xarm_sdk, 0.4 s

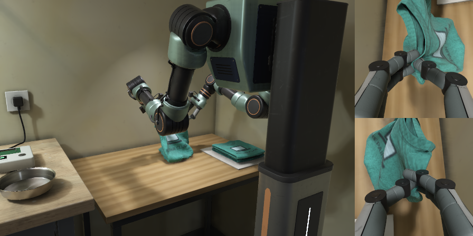R 585 -51 177, 23 59 -78, 95 3 30, 0, tips 0 -2 144, 12 -7 143, -12 7 148. L 585 92 177, 26 -55 -80, -96 -4 -28, 0, tips 0 7 144, 12 0 146, -12 -4 145. Base. Camera -584 654 520, 84 -48 -24, -49 -87 1
right.set_servo_cartesian([585.0, -51.1, 176.5, 158.9, -33.5, 103.5])
right.set_gripper_position(0)
right.move_thumb(0.0, -1.6, 143.7)
right.move_index(11.5, -7.2, 142.9)
right.move_middle(-11.5, 7.3, 147.6)
left.set_servo_cartesian([585.0, 91.7, 177.5, -160.5, -32.5, -98.2])
left.set_gripper_position(0)
left.move_thumb(0.0, 7.1, 144.4)
left.move_index(11.5, -0.2, 146.5)
left.move_middle(-11.5, -4.5, 145.3)
base.move(0.0, 0.0, 0.0)

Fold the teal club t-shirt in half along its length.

right.set_servo_cartesian([524.6, -53.4, 201.0, 164.0, -37.0, 101.9])
right.move_thumb(0.0, 21.9, 127.8)
right.move_index(11.5, -20.7, 134.1)
right.move_middle(-11.5, -17.7, 133.6)
left.set_servo_cartesian([521.0, 88.7, 201.0, -164.6, -36.3, -97.1])
left.move_thumb(0.0, -19.0, 127.9)
left.move_index(11.5, 21.9, 133.2)
left.move_middle(-11.5, 15.1, 134.4)
base.move(0.0, 0.1, 0.0)
